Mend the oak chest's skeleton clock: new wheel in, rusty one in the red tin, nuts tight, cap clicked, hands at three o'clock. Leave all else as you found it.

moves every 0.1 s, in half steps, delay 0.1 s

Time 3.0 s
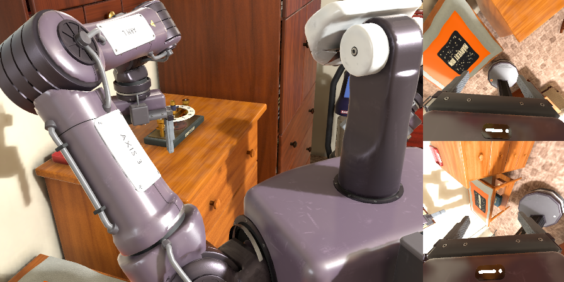C527 R579614462428568485569572494110e664591409 L460602435500600500593500536110e455533358

R455516484497488508500e486536532
R451514483498486507500e480528537 Le500502506
R450512481500484503500e477520537
R448510480500484500500e474514543
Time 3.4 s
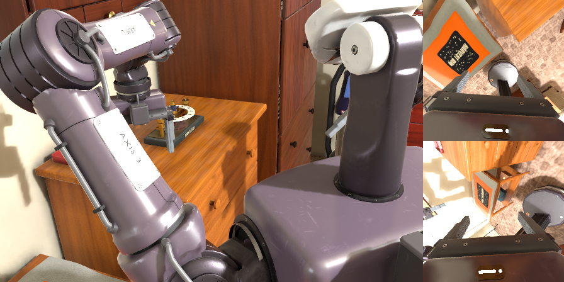C527 R570618459426563477565576498110e662597415 L460602435500600500593500536110e454533358

R450510478501482499500e473506544
R451510477504482496500e473498544
R454510477504482493500e469492546
R456510476505482490500e466484543
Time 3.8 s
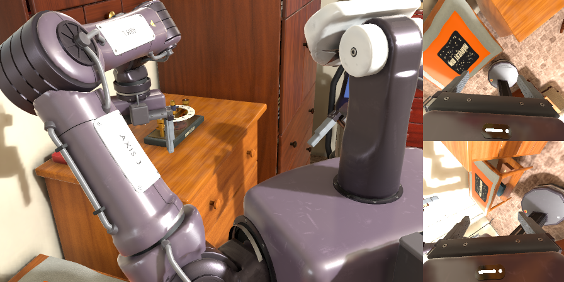C527 R559621455430564468565575508110e656598424 L460602435500600500593500536110e455533358

R460510477506484489500e467478538 Le501500504
R467510479509484489500e469474534
R472514479509484486500e469464531
R479514484510486485500e468462527
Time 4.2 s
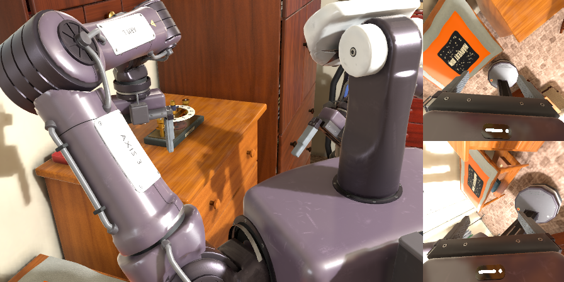C527 R550623451440571463569569520110e649594432 L460602435500600500593500536110e455533357

R483512488512488483500e469456523
R492514491512490481500e474456519
R497512494512492481500e474452513
R503510500512494481500e473448509
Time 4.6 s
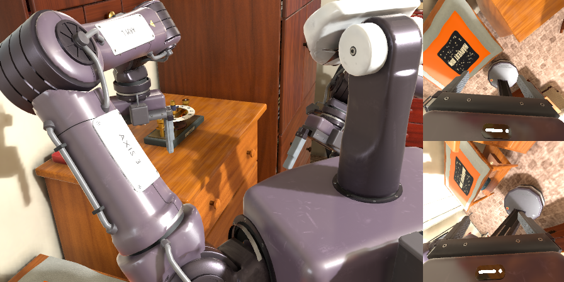C527 R547627449453581464575558533110e643585437 L460602435500600500593500536110e454533357

R508510503515496481500e476448503
R515510508515498481500e479450498
R518508511513498482500e479450495
R522504515513500482500e482452492
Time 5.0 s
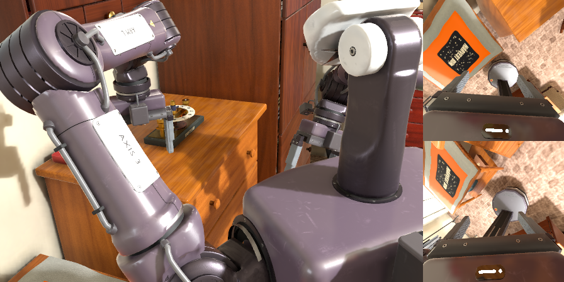C527 R549629450467590471581543540110e639574437 L460602435500600500593500536110e455533357

R526502517515502481500e481452491
R529500517513502482500e482454487
R529498517512504483500e485456484
R530496518512504483500e485458484
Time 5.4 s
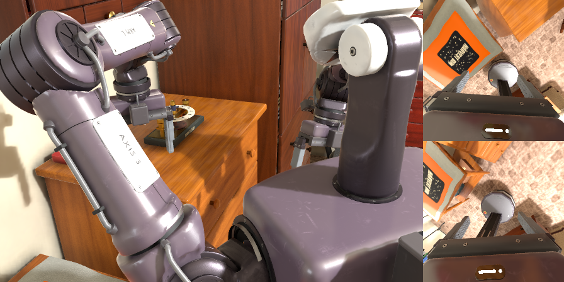C527 R554630454480596481586527543110e636563434 L460602435500600500593500536110e455533357

R530494518512504486500e488462484
R530492518512506486500e489466483
R531490515510506488500e489470483
R528490512509506489500e492474483
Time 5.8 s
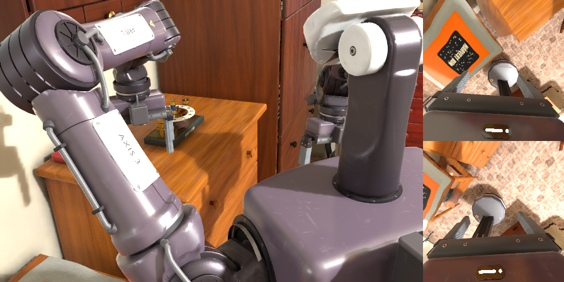C527 R561629458490599490590513542110e634555430 L460602435500600500593500536110e454533357

R525490512509504492500e492476486
R524492511507504493500e493480487
R521492508506504492500e492482488
R517492506504504493500e492486491
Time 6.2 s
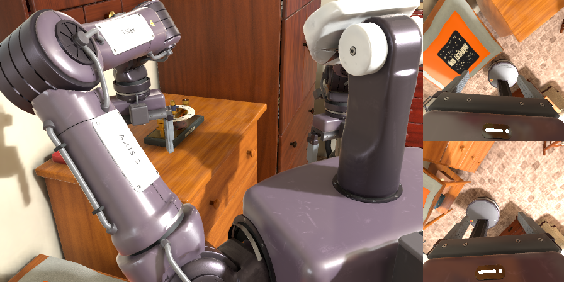C527 R567628462496600496592505539110e634550426 L460602435500600500593500536110e454533357

R513492505504504496500e493488493
R511496503503502497500e496492496
hold
R501498499
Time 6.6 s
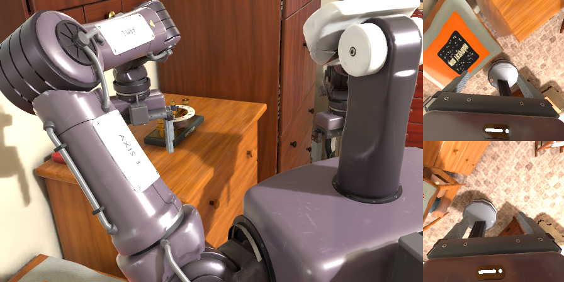C527 R570626463500600499593500537110e633548424 L460602435500600500593500536110e455533358

hold
hold
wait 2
R500498494
hold
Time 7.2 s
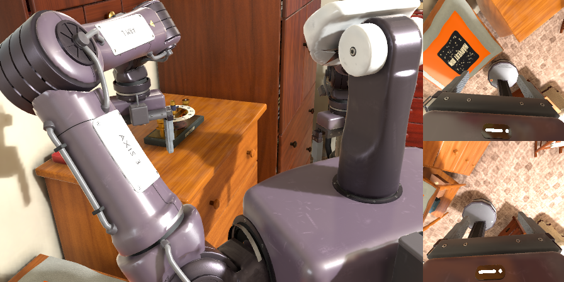C527 R570626463500600500593500537110e633548423 L460602435500600500593500536110e455533358

hold
hold
R500496497 L500496497
R500486497e496486501 L500486497e501488504
R500470497e496468501 L500472497e501472504
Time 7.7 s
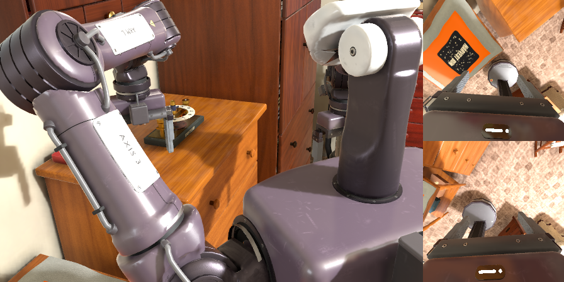C527 R570626463500600499593500537110e633548423 L460602435500600500593500536110e455533357

R500456497e494458503 L500458497e503460506
R500448497e494456503 L500448497e508456506
R500450497e496456501 L500448497e507456504
R500454497e494456503 L500454497e503460506
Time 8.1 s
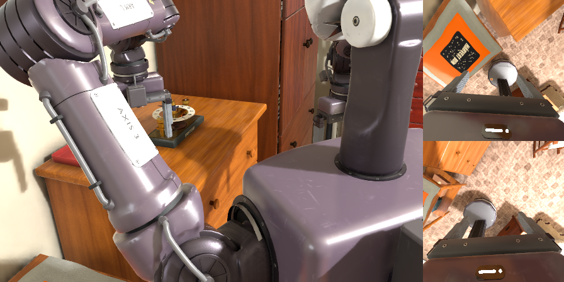C527 R570616463500600500593500537110e633540423 L460592435500600500593500536110e456525357

R500458497e494458503 L500458497e500460506
R499460499e496458504 L500462497e500460506
R500460497e496458504 L500460497e500460506
R500462497e496460504 L500462497e497462506
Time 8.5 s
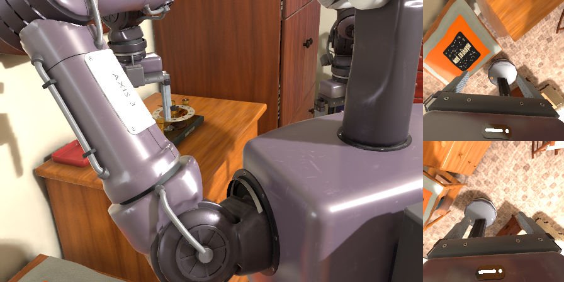C527 R570607463500600500593500537110e633530423 L460583435500600500593500536110e456515357

R500472497e497464506 L500472497e494466505
R500486497
hold
hold
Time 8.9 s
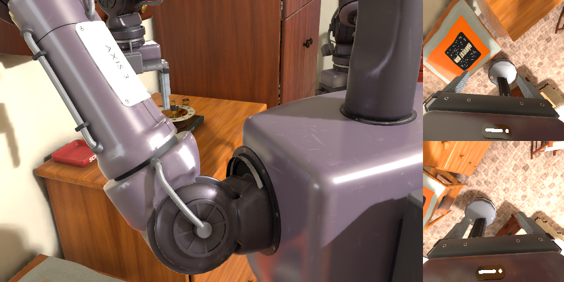C527 R570602463500600500593500537110e633523423 L460578435500600500593500536110e455508357

hold
R500498497
hold
B502497502
B505492507
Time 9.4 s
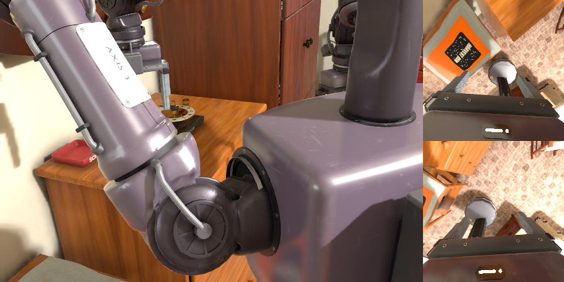C527 R570602463500600500593500537110e633524423 L460578435500600500593500536110e455509357

B510485512
B514479517
B518473521
B521468525
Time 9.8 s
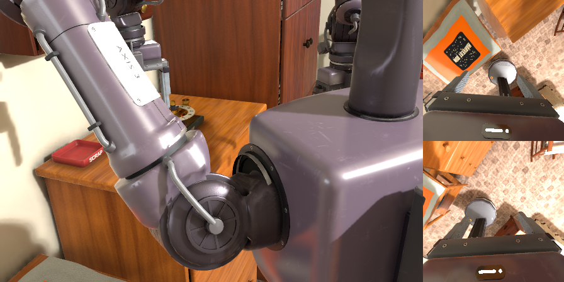C527 R569602469500600500592500540110e634523432 L460578437500600500592500539110e458509360

B524463529
B528459533
B531456537
B533452540
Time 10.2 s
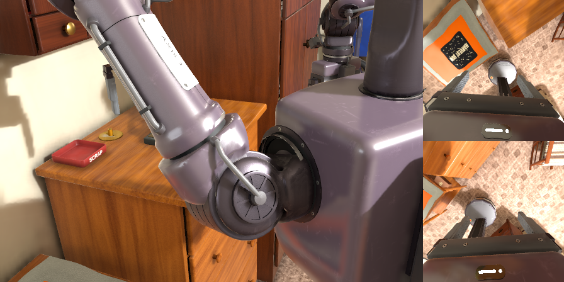C527 R569602486500600500588500548110e637524454 L463578445500600500588500547110e468509368

B536449542
B538446544
B539444545
B540442547
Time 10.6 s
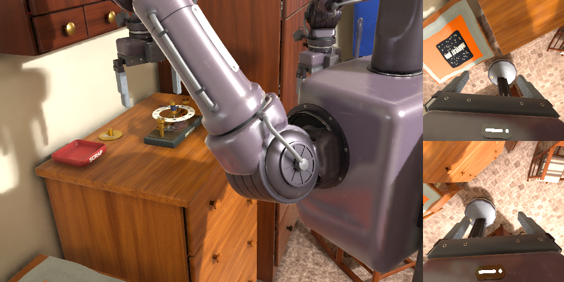C527 R565602511500600500581500559110e636523488 L466578456500600500581500558110e480509380

B541442548
B541442548
B540442548
B539443547
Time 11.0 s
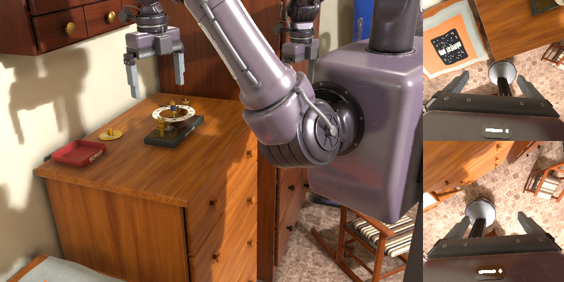C527 R558602538500600500572500570110e631523525 L467578470500600500572500569110e492509396

B539444545
B537447543
B535450541
B533453539
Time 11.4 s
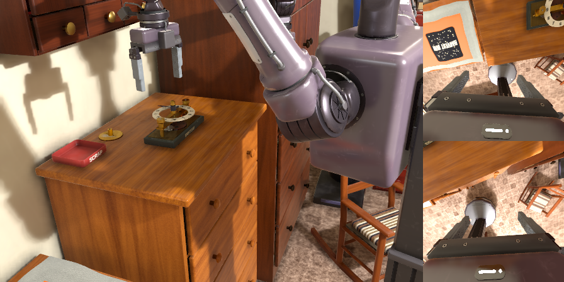C527 R546602563500600499561500579110e621523560 L466578482500600500562500579110e501509413

B530456536
B527460532
B524465528
B520470525
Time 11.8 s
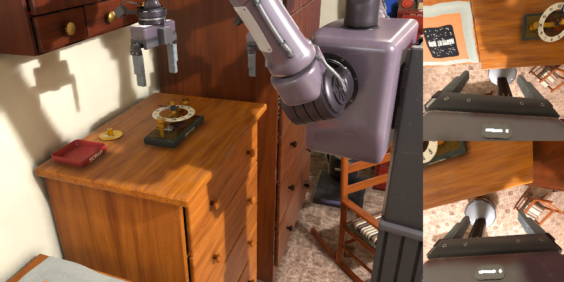C527 R534602581500600499552500585110e609523587 L464578492500600500552500585110e506509427

B516475520
B512481515
B509487511
B505493506
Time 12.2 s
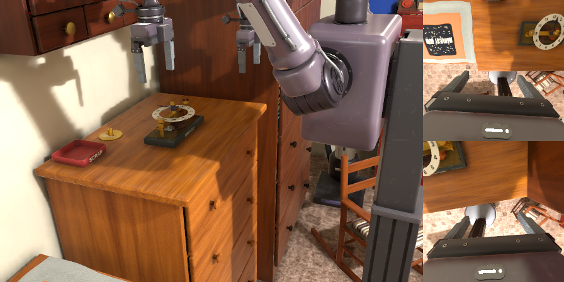C527 R527602591500600499546500589110e601523601 L462578498500600500547500588110e509509435

hold
hold
hold
hold
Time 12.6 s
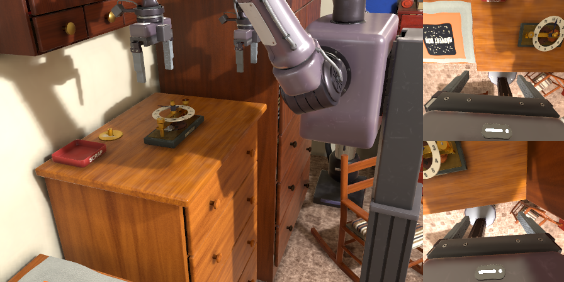C527 R526602592500600500545500589110e600523604 L462578498500600500546500589110e509509436

hold
hold
hold
hold
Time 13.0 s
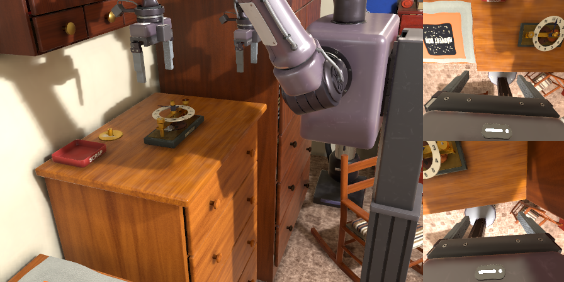C527 R526602592500600500546500589110e600524604 L462578498500600500546500589110e509509437

hold
hold
L503498497
L504498496
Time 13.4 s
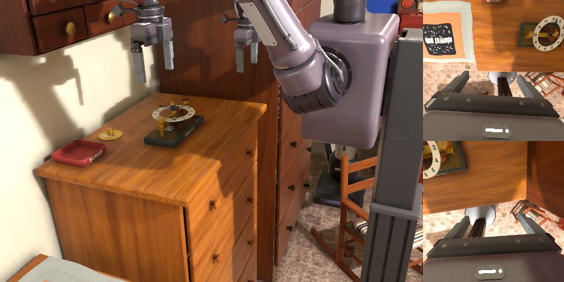C527 R526602592500600500546500589110e600524604 L462578498500600500546500589110e509509437

hold
hold
L502498496
hold
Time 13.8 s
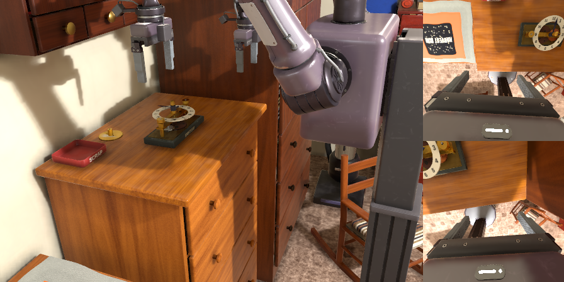C527 R526602592500600500546500589110e600524604 L462578498500600500546500589110e509509436

R500498497500500500460
R488500492500498500460
R469502485500494500460
R444506473500488500500
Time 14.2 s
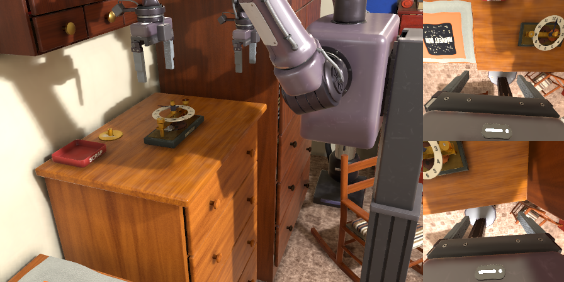C527 R524602591500600499544500590110e598523603 L462578498500600500546500589110e509509436

R422508463501484501500
R408510457501482501460
R405510457500480500460e402490457
R405510457500480500461e404496450
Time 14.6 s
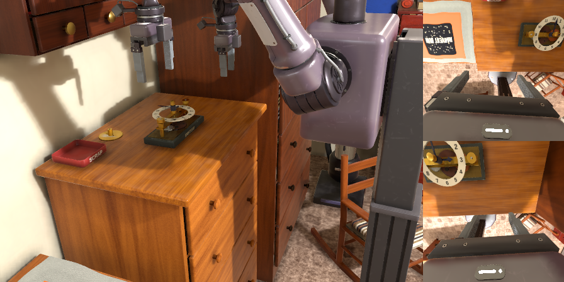C527 R506605583501600500533500594060e582521598 L462578498500600500546500589110e509509436

R407510458500482503500e408504449
R408510460500482503500
R408508460501482501500
R407508458501480501500
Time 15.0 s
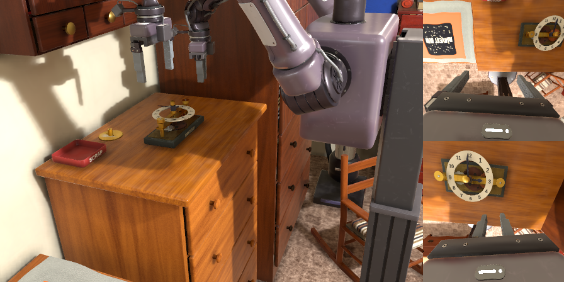C527 R485607574501600500519500598029e562521587 L462578497500600500546500589110e509508436

R408510460499480501500e413540433
R423510468499484501500e427544439
R443512474500488503500
R467516485
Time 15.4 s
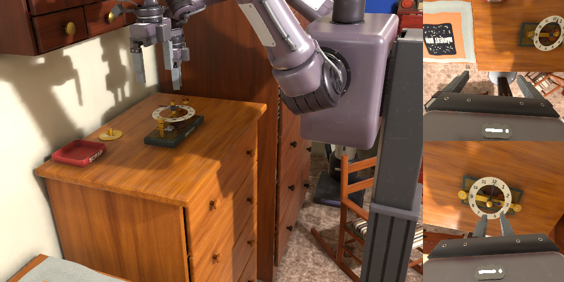C527 R466610566501600500506500600029e545528572 L462578497500600500546500589110e510509436

R487520495501498501500
R500514503
R504504502
hold
